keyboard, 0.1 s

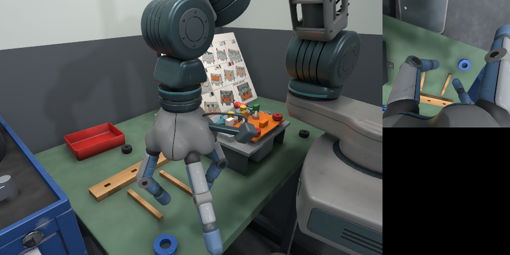R -16 283 315, 1 100 0, -94 1 -33, 50, tips 0 -34 157, 124 0 138, 0 35 157, -124 0 138. Base. Camera 364, -1 45 89, 100 1 0

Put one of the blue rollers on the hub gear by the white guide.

> a8 f6 s12 q6
